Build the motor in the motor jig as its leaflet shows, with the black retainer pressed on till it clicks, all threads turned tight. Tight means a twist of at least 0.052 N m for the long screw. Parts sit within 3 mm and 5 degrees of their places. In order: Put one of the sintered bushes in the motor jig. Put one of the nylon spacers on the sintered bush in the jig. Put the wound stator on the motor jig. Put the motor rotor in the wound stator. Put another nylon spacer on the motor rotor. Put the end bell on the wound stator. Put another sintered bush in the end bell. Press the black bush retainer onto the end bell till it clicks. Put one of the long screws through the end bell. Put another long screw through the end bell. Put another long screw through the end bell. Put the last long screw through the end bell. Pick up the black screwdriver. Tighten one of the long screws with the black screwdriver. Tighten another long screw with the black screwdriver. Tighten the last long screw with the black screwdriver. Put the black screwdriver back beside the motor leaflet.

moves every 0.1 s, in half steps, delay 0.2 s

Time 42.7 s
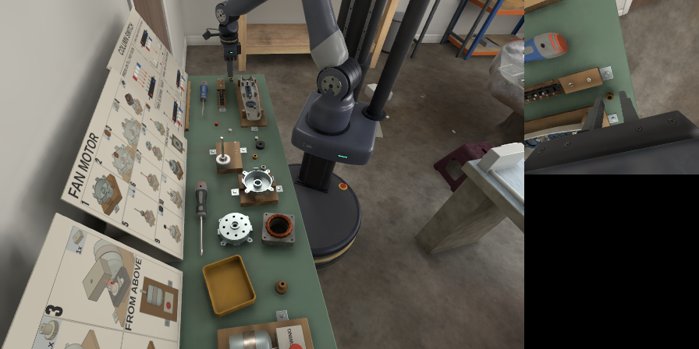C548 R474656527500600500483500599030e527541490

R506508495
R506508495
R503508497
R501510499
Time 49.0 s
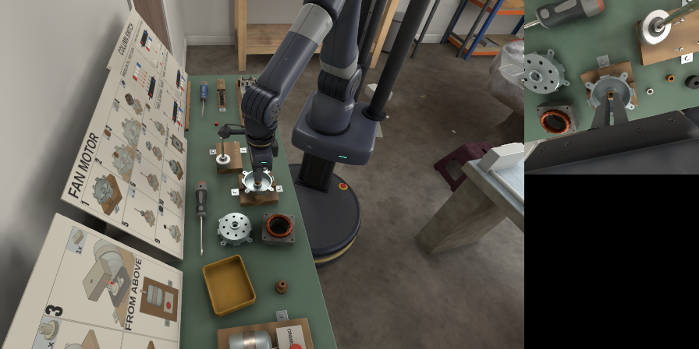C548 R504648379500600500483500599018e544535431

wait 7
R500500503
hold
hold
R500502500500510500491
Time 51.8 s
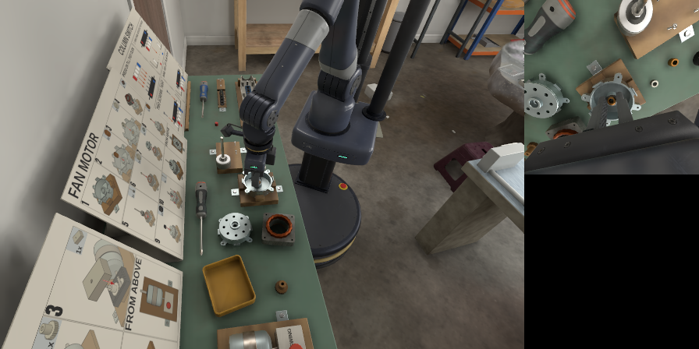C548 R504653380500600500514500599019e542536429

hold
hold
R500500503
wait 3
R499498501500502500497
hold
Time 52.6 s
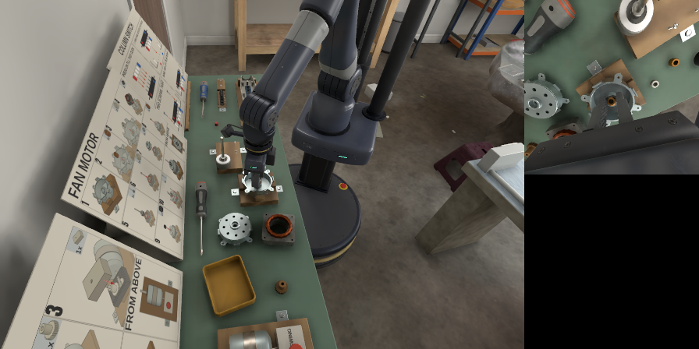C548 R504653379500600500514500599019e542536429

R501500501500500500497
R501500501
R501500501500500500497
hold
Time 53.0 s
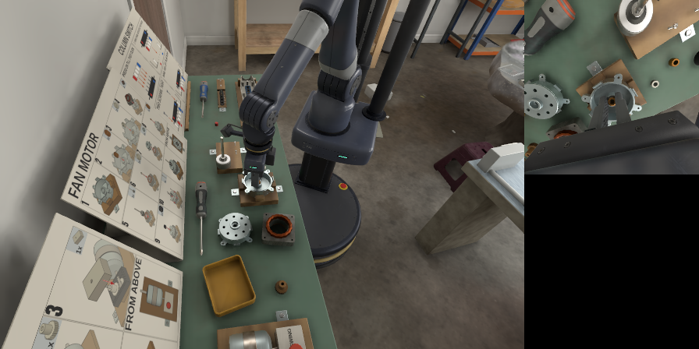C548 R503653379500600500515500599015e542536429

hold
R501498501
R501494501
R501494501500500506500
R499494501501500513500
R500496503504500519500
R501496501505500526500
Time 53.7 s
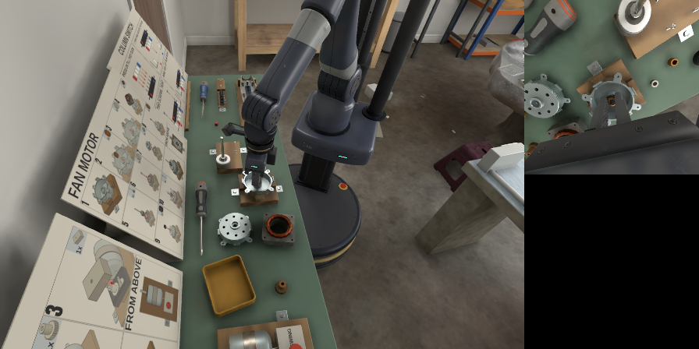C548 R504652380496600500515500599015e544535430

R501496501506500533500
R499496501504500537500
R499496501506500538500
R500496500506500538500
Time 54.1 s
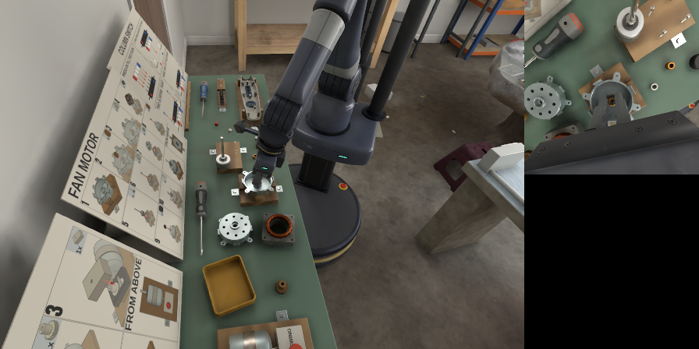C548 R504651380476597504515500599015e548534430

R500498500504500534500
R500498500503500530500
R499498501503500524500
R500498500502500517500
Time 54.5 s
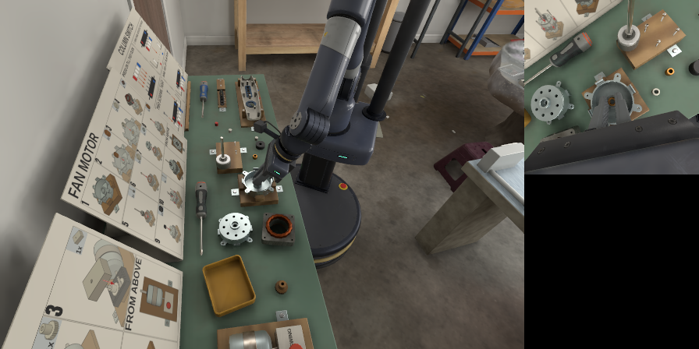C548 R504651380451587507515500599015e553534427

hold
R500500503
hold
hold
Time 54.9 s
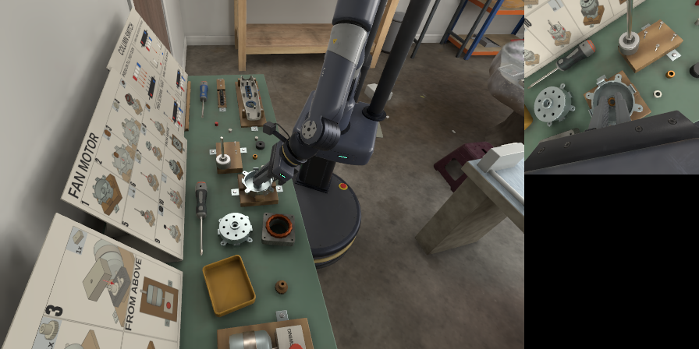C548 R504651379442581508515500599015e555535424

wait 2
R499500501
hold
R499502501
hold
R499502501
R500504500
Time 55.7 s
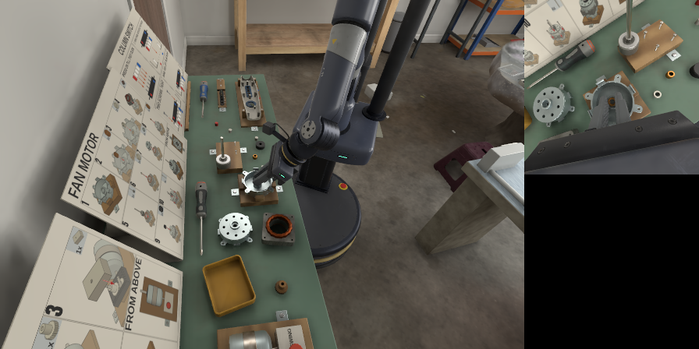C548 R504651379443582508515500599015e554536424

hold
R499500501
hold
hold
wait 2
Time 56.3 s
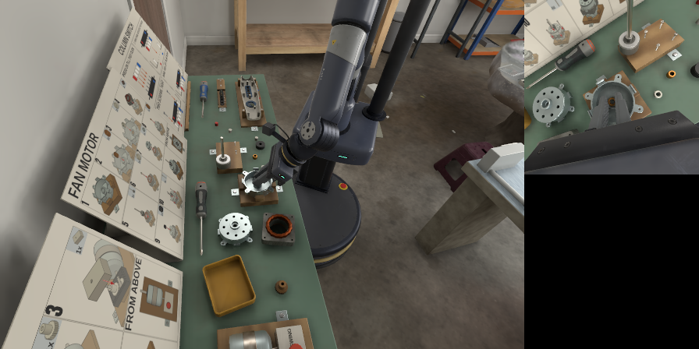C548 R504651379443582508515500599015e554536423

hold
R500500503500500500509
hold
hold
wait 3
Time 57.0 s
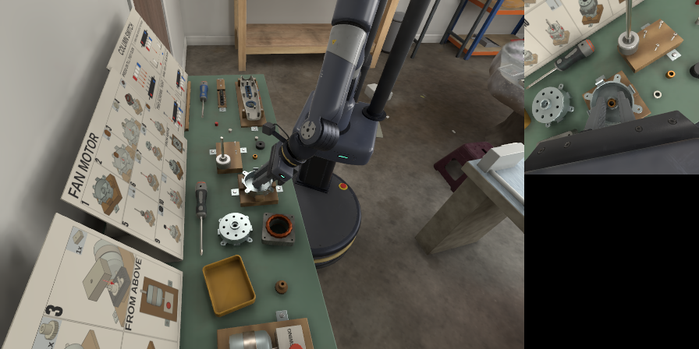C548 R504651380443582508515500599023e554536423

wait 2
R500498500500500497500
R500496500499500493500
R499496501496500487500
R497498500496500481496
R499500499498500477500
R500500500497500476500
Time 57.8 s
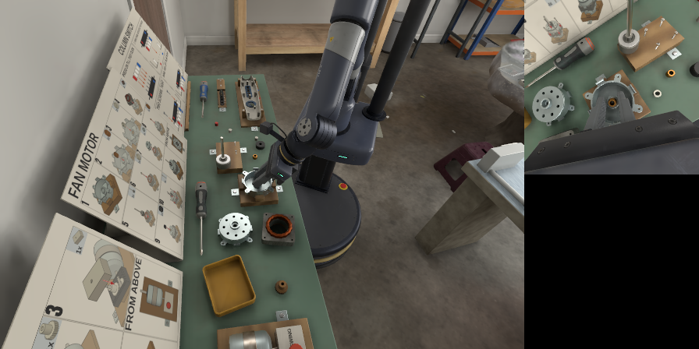C548 R504651379447585507515501599024e554535425

R499502501497500479500
R500500500498500483500
R500500500499500490500
hold
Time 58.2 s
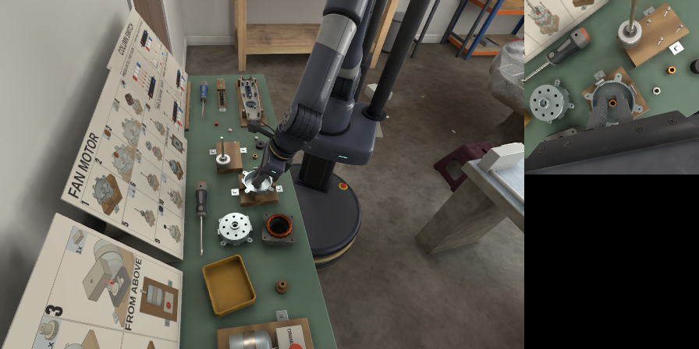C548 R503651379462592505515500599020e551534428

hold
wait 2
R501502501
hold
R499502501
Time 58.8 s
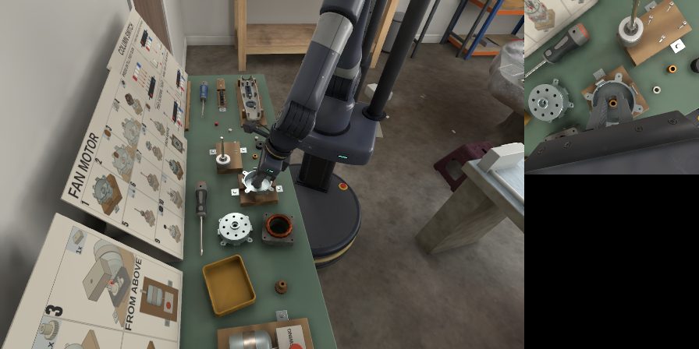C548 R503651379466594505515500599020e550534428

R499502501
R500502500
R501502501
R500500500
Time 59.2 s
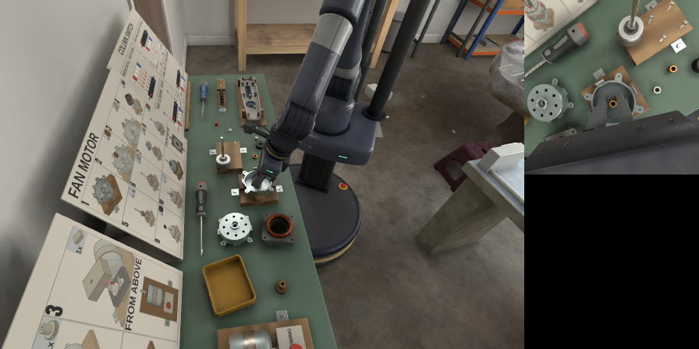C548 R503652379466594505515500599020e550535428

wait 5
R501500501
R501498501499500499497
hold
R500500503500500500497
R499500501500500500497
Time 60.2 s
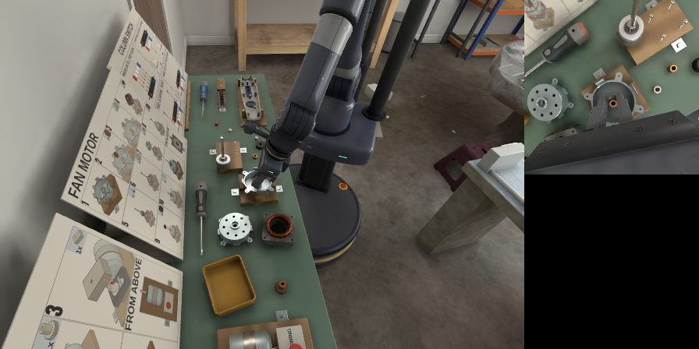C548 R503652379466594505515500599017e550534428

R500500500500500500497
hold
R500500500500500500497
hold
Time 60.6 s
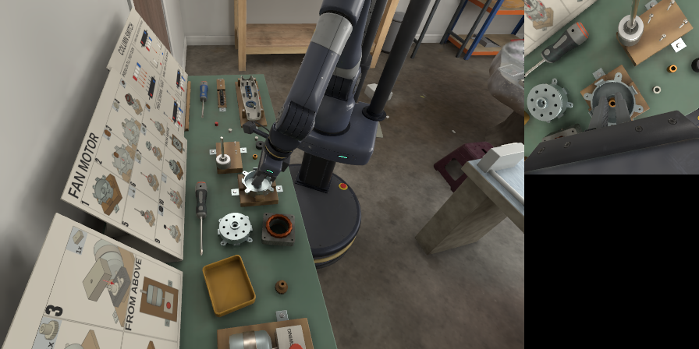C548 R503652379466594505515500599014e550535428

hold
R499498501499500496500
R500498500499500493500
R500498500498500489497
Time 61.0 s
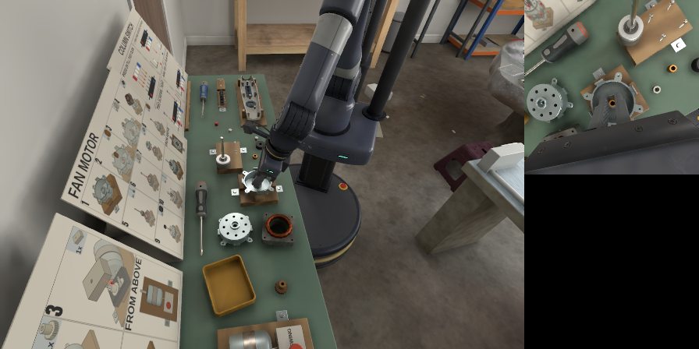C548 R503652379467594505515500599014e550535428

R499498501496500481500
R499498501495500477500
R500500500497500476500
R500502500497500476500
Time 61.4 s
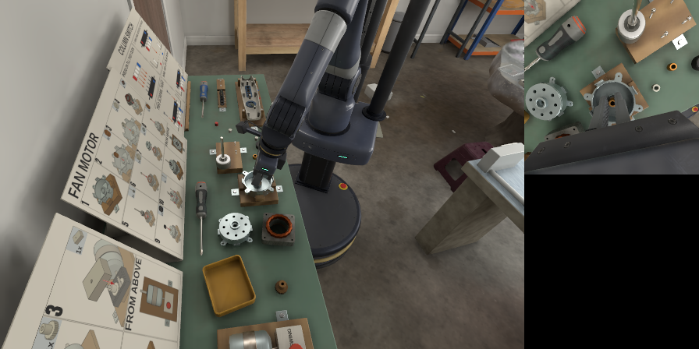C548 R503651379478597503515500599014e548535429

R500502500497500479500
R500500500496500484500
R500500500496500490500
R500502500499500496500
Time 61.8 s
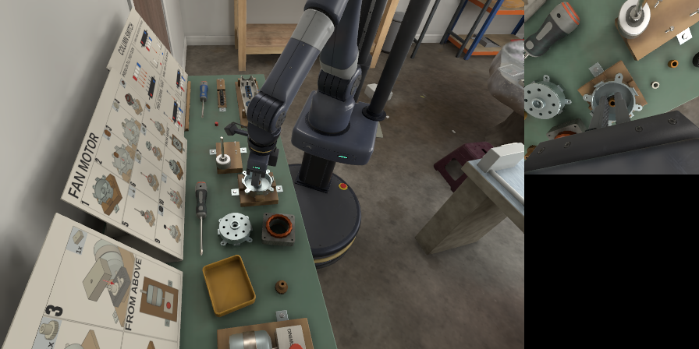C548 R503652379494600501515500599014e544536429

hold
R500502500
hold
hold
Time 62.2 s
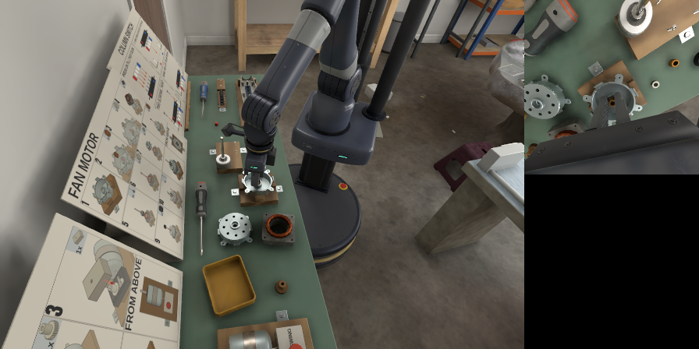C548 R503652379498600500515500599014e543536429

R501500501500500500493
R500500503500500500510
hold
hold
hold
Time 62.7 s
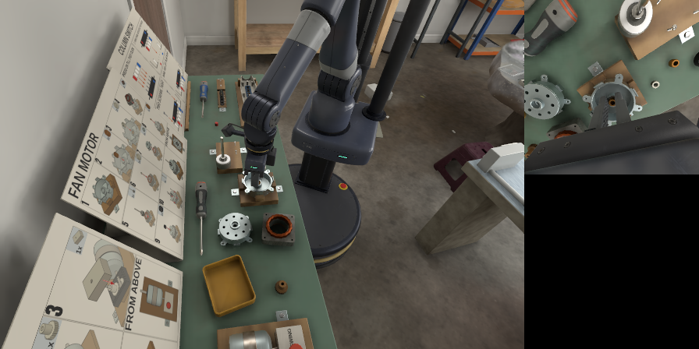C548 R503652379498600500515500599024e543536429

hold
R501500501
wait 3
R499484501
R500470503500502500506
R503464509500512500500
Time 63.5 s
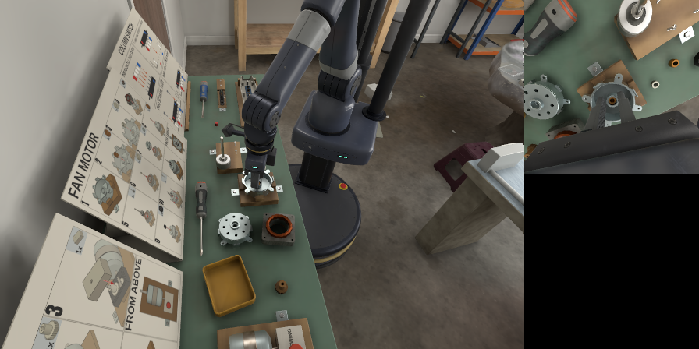C548 R503652379498600500515500599024e543536430

R504464516500522500500
R505476520499528499500
R506490524499532499500
R505498523500534500500
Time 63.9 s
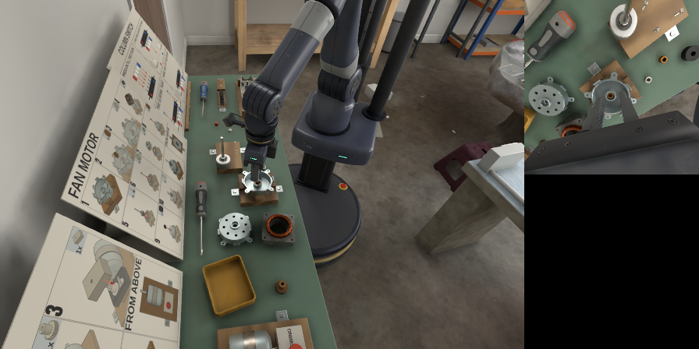C548 R504645381497600500523500597030e546534433

R506500521500534500500
R506502521501534499500
R505500523500534500500
R506500524500534500500
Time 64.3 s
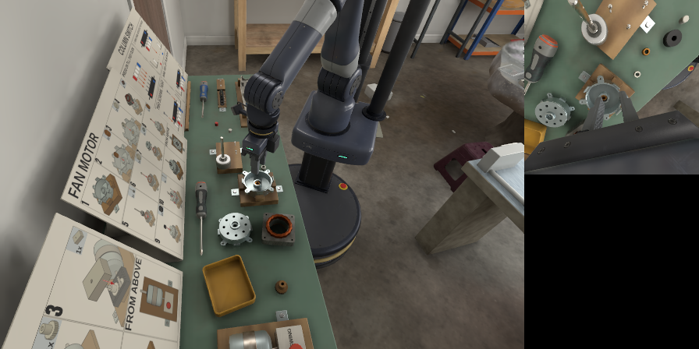C548 R505644386498600500550500587030e548532437

R506502524499534499500
R505502523499534499500
R505500523500534500500
R506500521500534500500
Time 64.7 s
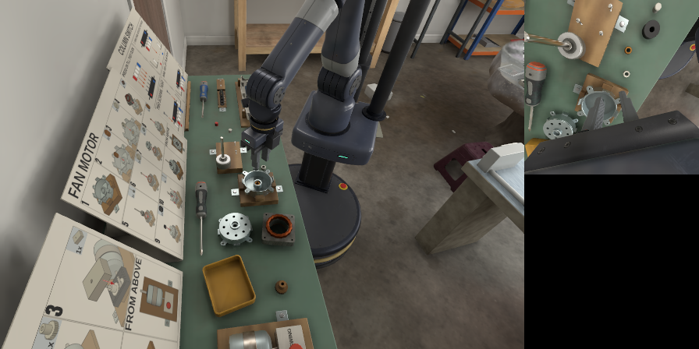C548 R506645391499600500571500571030e549531441

R506502521500534500500
R505504523500534500500
R505506523499534499500
R506512521499534499500
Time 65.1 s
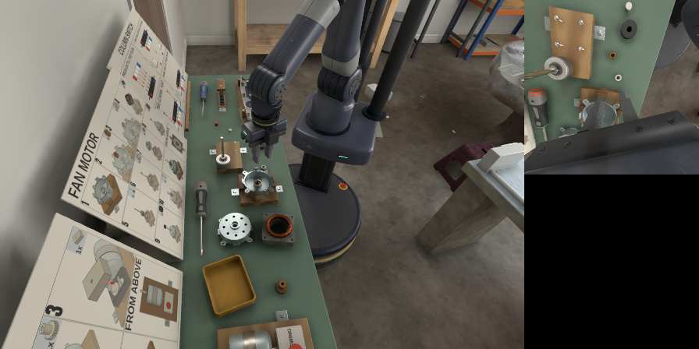C548 R507645396499600500587500550030e551530443

R506520521500532500500
R504532519500526500500
R502542511500518500500
R503538506500510500500
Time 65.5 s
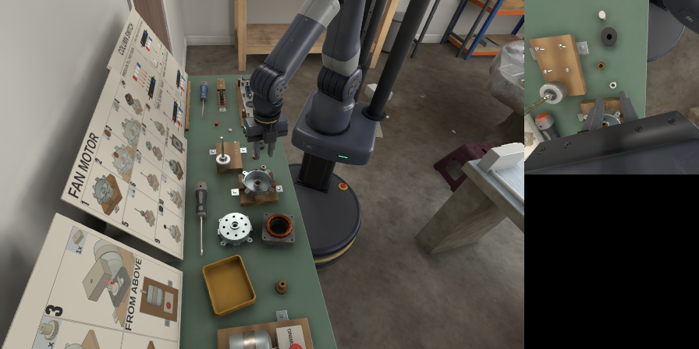C548 R509649401500600500596500527030e550530443

R500526503
R499516501
R500508500
hold
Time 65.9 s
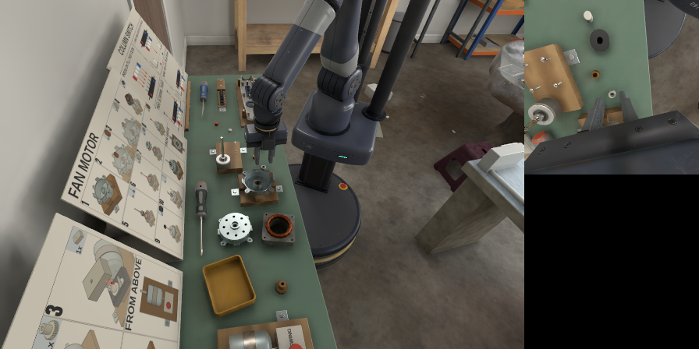C548 R509656402500600500598500520030e546531440

hold
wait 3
R500508500
R501518501
R501522501
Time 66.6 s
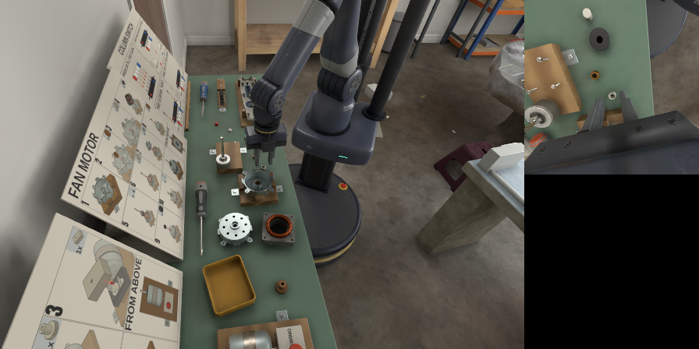C548 R509657402500600500598500520030e545532439

R500518500
R500510500
R500502500
hold
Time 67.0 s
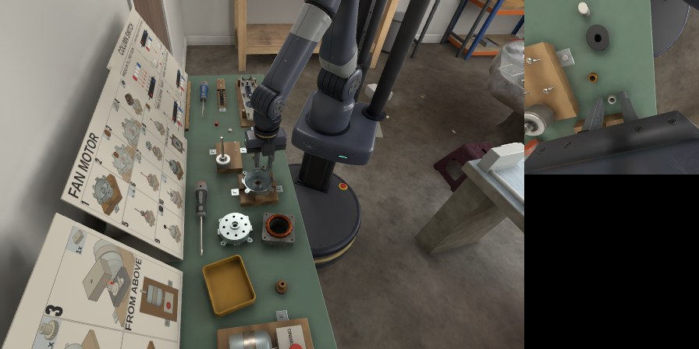C548 R509661402500600500598500520030e543533437

R500500500500500500470
hold
hold
hold
hold
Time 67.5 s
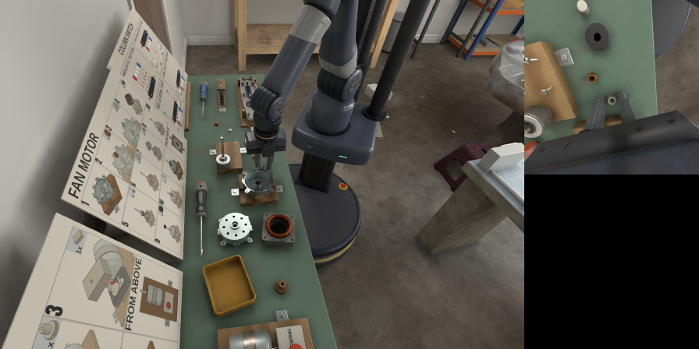C548 R509662402500600500598500520021e543533437

hold
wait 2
R501486501
R501470501
R500452500
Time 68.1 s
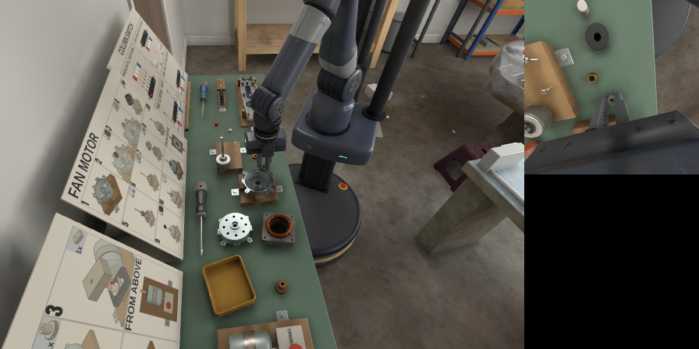C548 R509661402500600500598500520014e544533437

R499438496500496500500
R496438481500486500500
R493446466500476500500
R490466454501472499500
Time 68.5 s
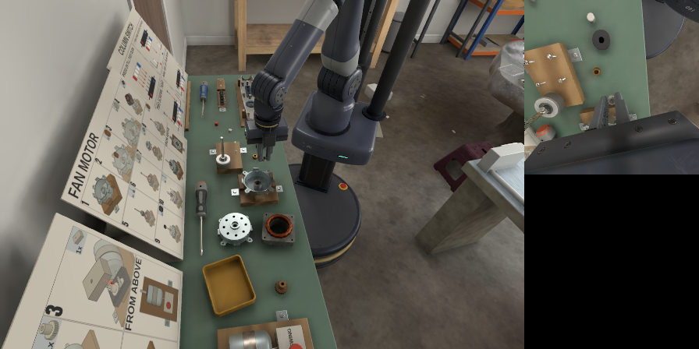C548 R509648400500600499597501525014e550530444

R490482452501470499500
R490494452500468500500
R489498453497468500500
R490502452499468499500
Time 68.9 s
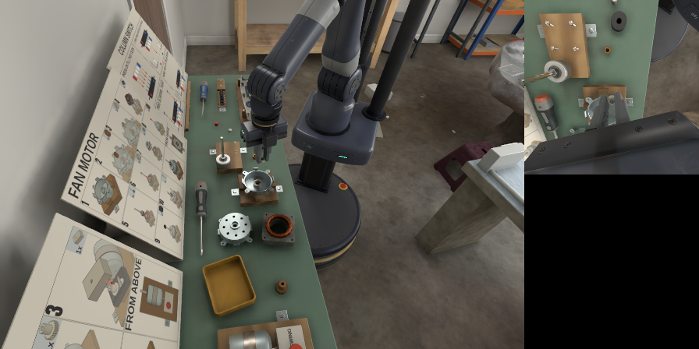C548 R507643391500600500590500543014e550530441

R490504454500472500500
R493514469500480500500
R496522484499488501500
R499518496
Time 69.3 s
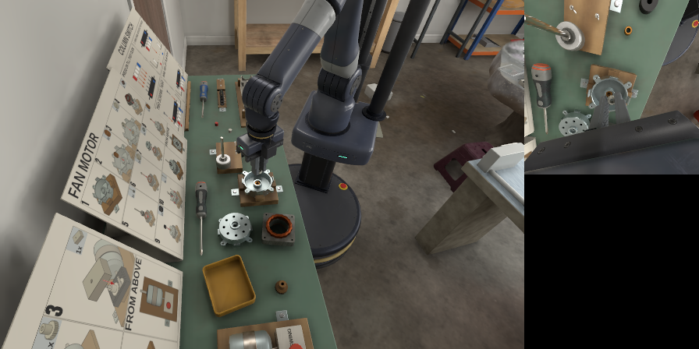C548 R505644381500600500578500562014e546533435

R500512500
R499510501
R500506503
R501504501
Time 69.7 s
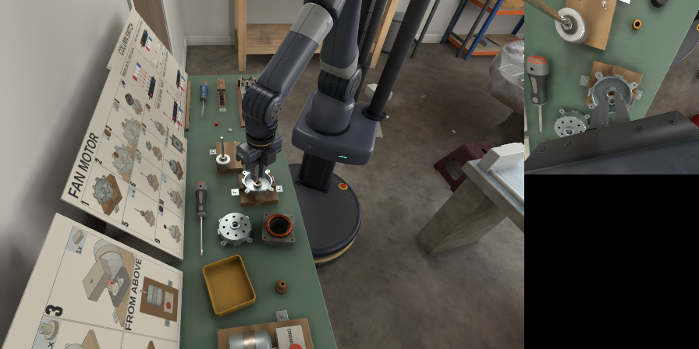C548 R504648379500600500576500565014e544535431

hold
hold
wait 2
R499502501
R500506500
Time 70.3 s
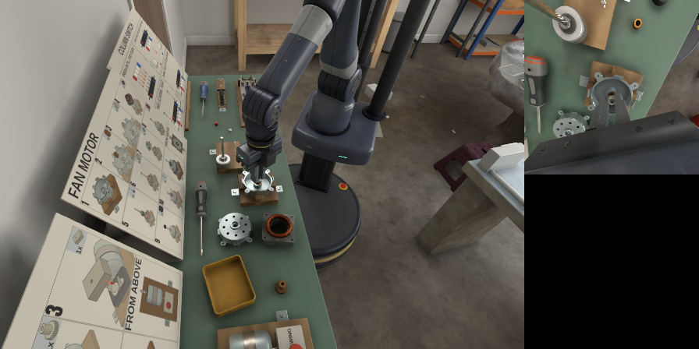C548 R505649379500600500576500565014e544535431

R500510500
R501510501
R501510501
R501510501
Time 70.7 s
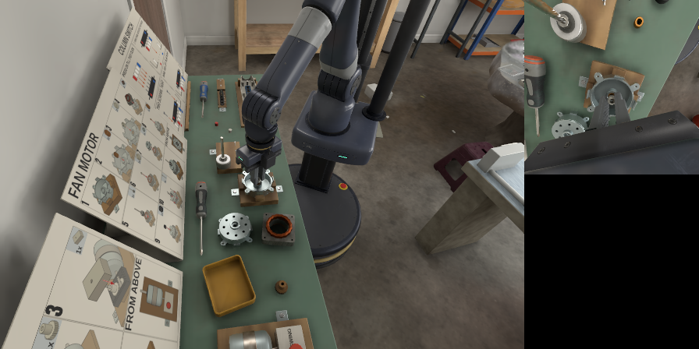C548 R505651379500600500576500565014e543535430

R500510500
R500500500
hold
hold
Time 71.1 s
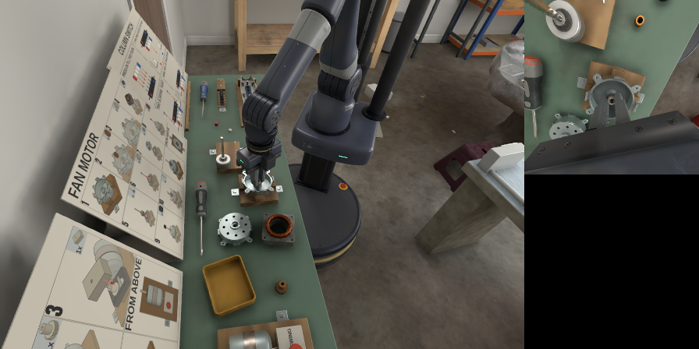C548 R505652379500600500576500565014e543536429

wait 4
R497500500
hold
R499500499
hold
hold
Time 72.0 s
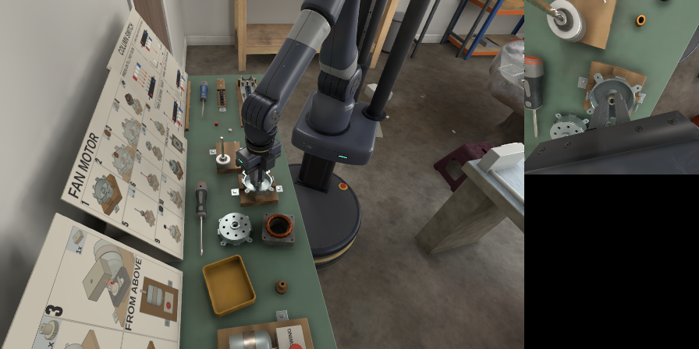C548 R504652379500600500576500565014e543536429

hold
hold
R500500503
R503500503
R503500503
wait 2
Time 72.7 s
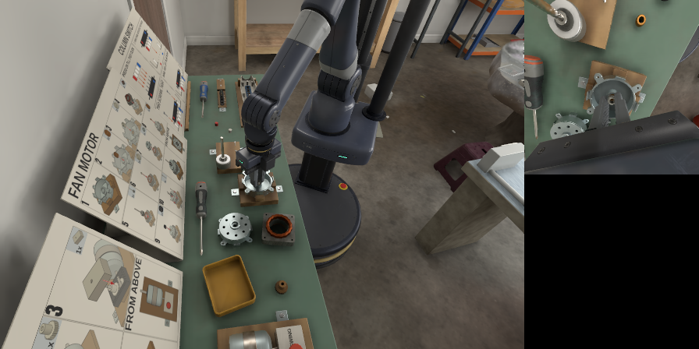C548 R504652379500600500576501565014e543536429

R500498503
R500496503
R501494501
R503496503
R501502504
R500506503
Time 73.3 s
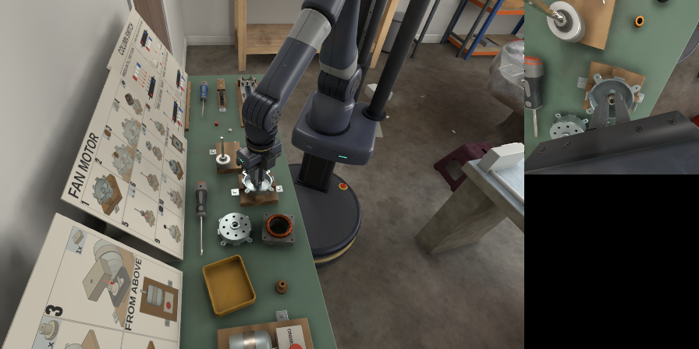C548 R505652379500600500576500565014e543536430

R500508503
hold
R500500500
hold
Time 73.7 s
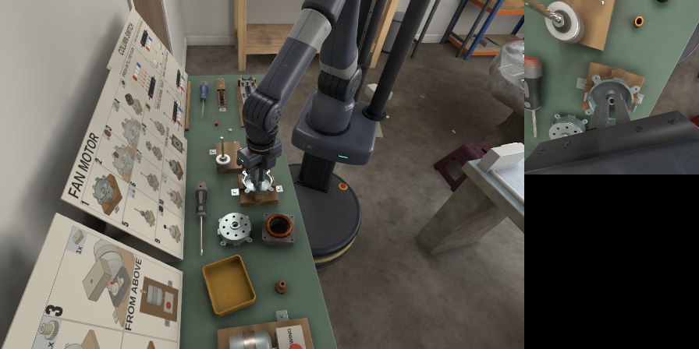C548 R505652380500600499576501565014e543536430

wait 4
R499500501
R497500500
hold
hold
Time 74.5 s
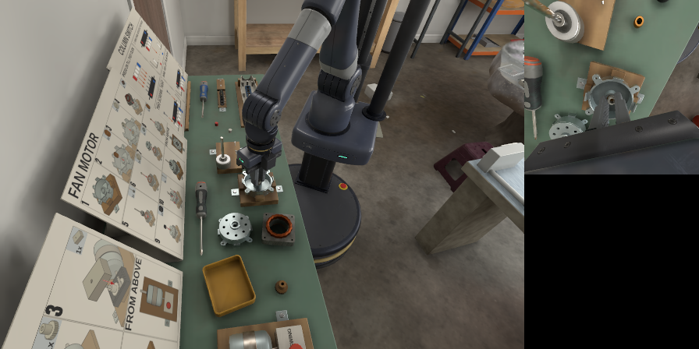C548 R505652380500600500576500565014e543536429

hold
hold
hold
R501498501
R503498503
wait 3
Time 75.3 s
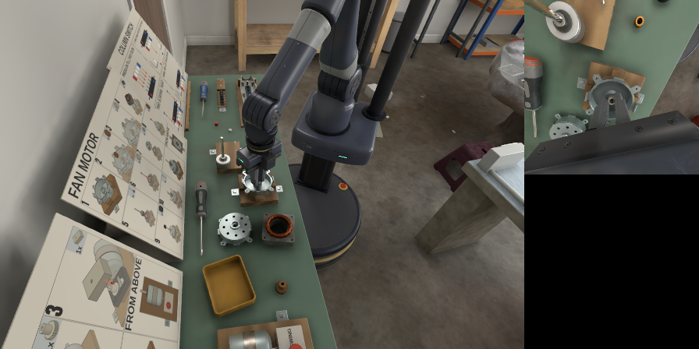C548 R505652380500600500576500565014e543536430

R501498501
R501496501
hold
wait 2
R500504500
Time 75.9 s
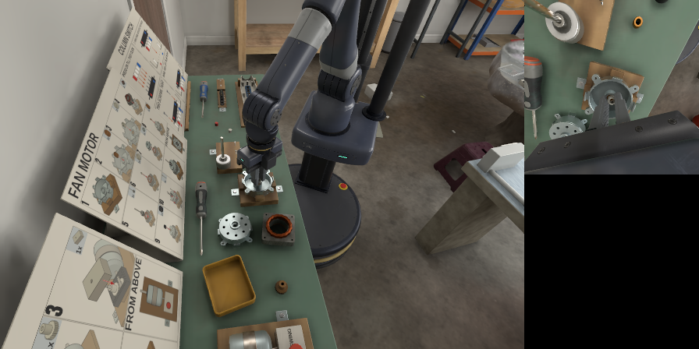C548 R505652380500600500576500565014e543536430

R501508501
R501506501
R501500501
hold
hold
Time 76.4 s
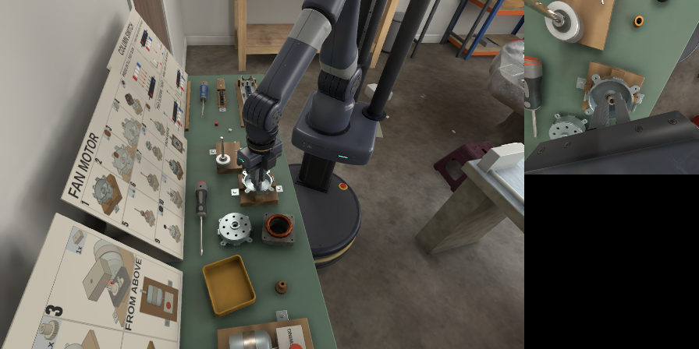C548 R505652380500600500576500565014e543536430

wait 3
R497500500
hold
R497500500
hold
hold
